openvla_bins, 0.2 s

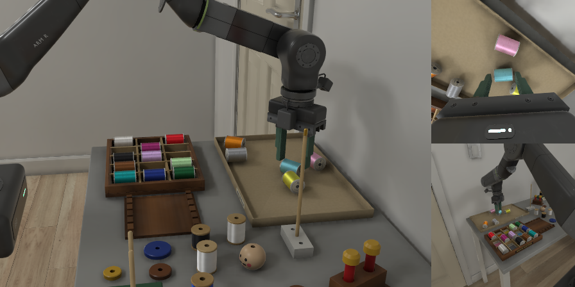R 161 31 1067, -1 92 38, 74 27 -62, 51. Base. Camera 471, 1 -93 -38

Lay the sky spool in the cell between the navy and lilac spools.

127 130 129 128 128 128 119 128 128 128
